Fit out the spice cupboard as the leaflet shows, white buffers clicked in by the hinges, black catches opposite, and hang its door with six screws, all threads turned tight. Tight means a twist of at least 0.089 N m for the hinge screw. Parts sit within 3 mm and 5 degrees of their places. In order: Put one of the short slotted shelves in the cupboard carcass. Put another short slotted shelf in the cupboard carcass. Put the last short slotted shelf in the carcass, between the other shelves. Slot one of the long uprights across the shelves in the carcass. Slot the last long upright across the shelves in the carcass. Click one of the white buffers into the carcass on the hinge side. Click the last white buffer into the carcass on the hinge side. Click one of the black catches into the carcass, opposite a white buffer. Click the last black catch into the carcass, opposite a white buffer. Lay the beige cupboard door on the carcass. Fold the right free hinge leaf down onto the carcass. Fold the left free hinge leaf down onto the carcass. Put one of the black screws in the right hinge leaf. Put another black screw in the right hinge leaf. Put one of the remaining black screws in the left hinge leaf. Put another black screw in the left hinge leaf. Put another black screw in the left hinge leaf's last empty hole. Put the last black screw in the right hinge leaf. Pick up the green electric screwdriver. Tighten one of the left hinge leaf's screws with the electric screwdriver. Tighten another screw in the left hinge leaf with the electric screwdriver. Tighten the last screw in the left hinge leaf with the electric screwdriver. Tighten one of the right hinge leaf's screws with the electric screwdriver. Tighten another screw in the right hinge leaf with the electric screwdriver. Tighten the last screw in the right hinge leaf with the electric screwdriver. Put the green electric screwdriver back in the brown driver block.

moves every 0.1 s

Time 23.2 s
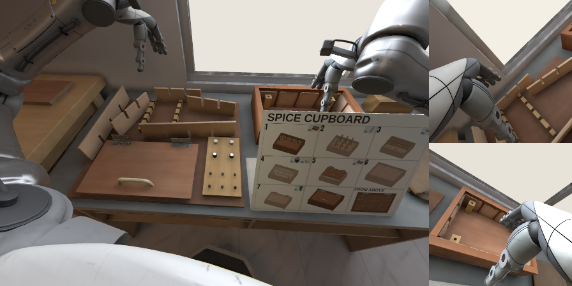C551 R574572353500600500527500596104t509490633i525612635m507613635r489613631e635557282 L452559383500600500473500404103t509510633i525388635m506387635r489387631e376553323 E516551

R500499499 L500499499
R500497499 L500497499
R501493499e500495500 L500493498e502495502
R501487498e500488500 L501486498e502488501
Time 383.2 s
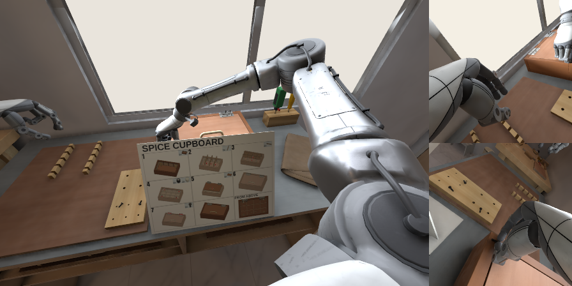C541 R454619379500600500402500480000t518542623i519562624m507547580r489544571e554533361 L368581358525596515472522407024t515470634i526430635m506430636r489456571e361575249 E470541

Ri500495497m500500496r500500497
Rt500505498
Rm500500497r500500497
Rm500500497r500500497
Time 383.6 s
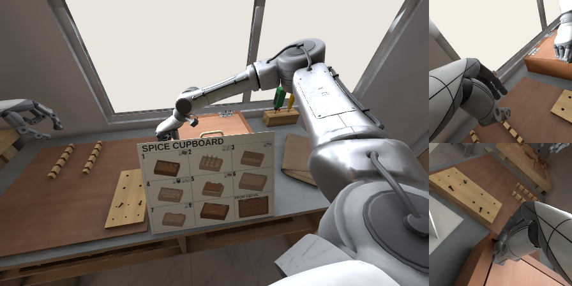C541 R454619379500600500402500480000t518542622i519561623m507547576r489544568e554533361 L368581358525596515472522407024t515470634i526430635m506430636r489456571e361575249 E470541

Rt500505499m500500497r500500497
Rt500505499m500500497r500501497
R500498499t500504499m500500497r500501497
R500495499
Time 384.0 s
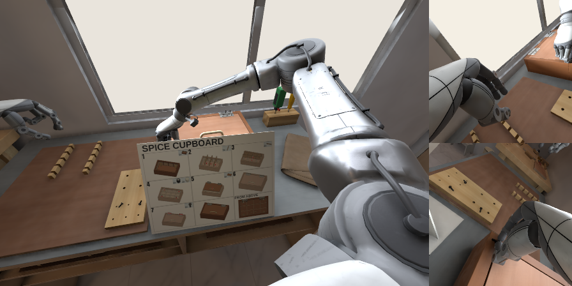C541 R454619379500600500402500480000t518543622i519561623m507547573r489545564e554532361 L368581358525596515472522407024t515470634i526430635m506430636r489456571e361575249 E470541

R500492499m500501497r500501498
R501491499
R501491499
R501491499
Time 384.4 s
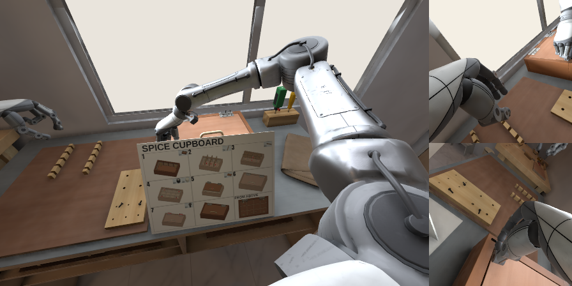C541 R454616379500600500402500480000t518543622i519560623m507548570r489546562e555531361 L368581358525596515472522407024t515470634i526430635m506430636r489456571e361575249 E470541

R500492499t500505498e496497500
hold
hold
Rt500503499i500498500r500500501
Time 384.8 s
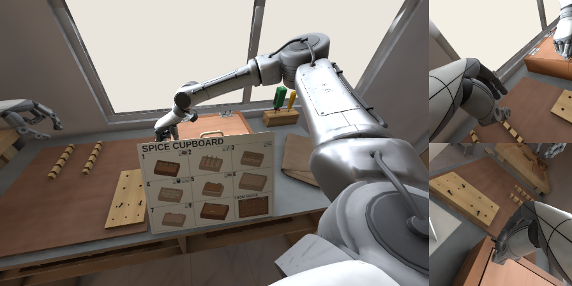C541 R454614379500600500402500480000t518543622i519560623m507548570r489546562e555530360 L368581358525596515472522407024t515470634i526430635m506430636r489456571e361575249 E470541

Rt500503499m500499502r500499502
R501496500501500500500t500503499m500499503
R502489504503501499500t500502499r500499502
R503487511506503499500t500503499
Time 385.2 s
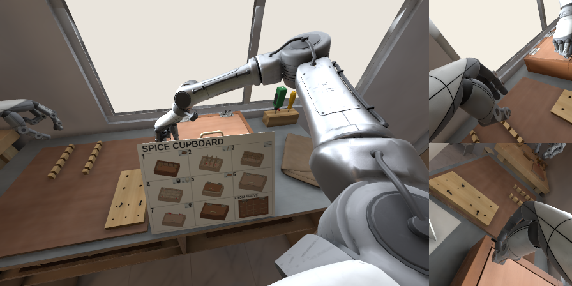C541 R454613380501600502402501480000t518543622i519560624m507547572r489545564e555528360 L368581358525596515472522407024t515470634i526430635m506430636r489456571e361575249 E470541

R505491519511506499500
R506496525515508498500
R506498528517509498500
R506498529518509498500
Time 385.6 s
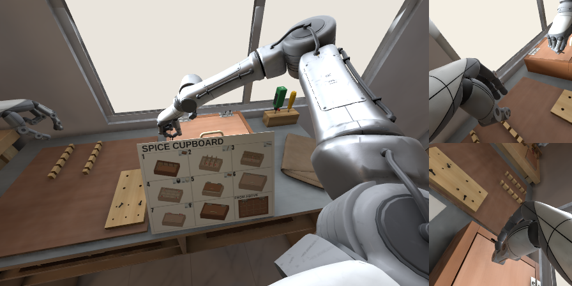C541 R456611391504598519401506491000t518543622i519561624m507547572r489545565e554521359 L368581358525596515472522407024t515470634i526430635m506430636r489456571e361575249 E470541

R506498529518508499500t500503499i501496499
R506499529518508499500t500504498i501496498
R506499530518509499500t500505498i501495498m500500499r500501499
R506499531518509498500t500506498
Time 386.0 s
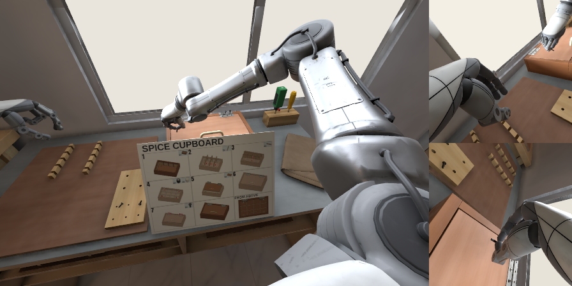C541 R458610404511590542401509505000t518543622i519560624m507547572r489545564e555525359 L368581358525596515472522407024t515470634i526430635m506430636r489456571e361575249 E470541

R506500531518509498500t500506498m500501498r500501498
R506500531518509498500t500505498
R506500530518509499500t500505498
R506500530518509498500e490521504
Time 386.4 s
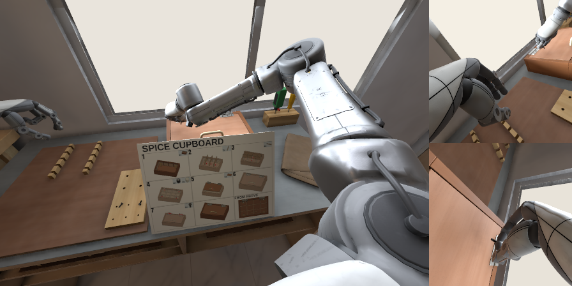C541 R461609418520577560402509520000t518543623i519560624m507548571r489546563e555534361 L368581358525596515472522407024t515470634i526430635m506430636r489456571e361575249 E470541

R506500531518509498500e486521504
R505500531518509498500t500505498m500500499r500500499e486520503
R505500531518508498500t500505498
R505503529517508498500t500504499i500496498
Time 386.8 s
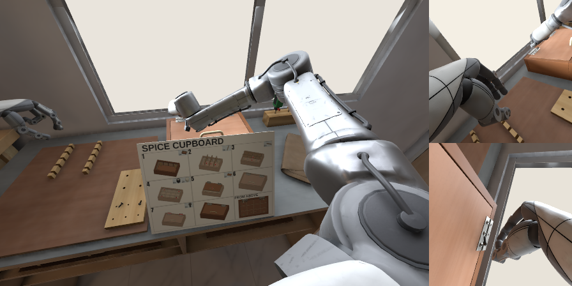C541 R463609432530560574406505534000t519545622i520558623m507548570r489546562e550541362 L368581358525596515472522407024t515470634i526430635m506430636r489456571e361575249 E470541

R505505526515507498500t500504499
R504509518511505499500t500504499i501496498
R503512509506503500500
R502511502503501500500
